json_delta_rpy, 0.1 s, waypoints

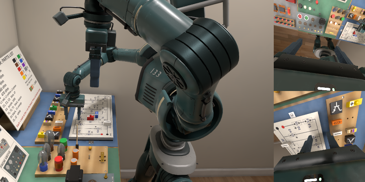R 427 -214 91, 0 0 -100, 100 0 0, 48. L 313 162 502, 0 0 -100, 0 -100 0, 110. Base. Camera 299 684 724, -17 -87 -45, -98 13 13

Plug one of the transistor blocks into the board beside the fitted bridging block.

{"right": {"position": {"x": 60.3, "y": 54.9, "z": -8.8}}, "left": {"position": {"x": -0.3, "y": 0.0, "z": 0.3}}, "base": {"forward": 0.1, "left": 0.3, "turn_left": -0.1}}
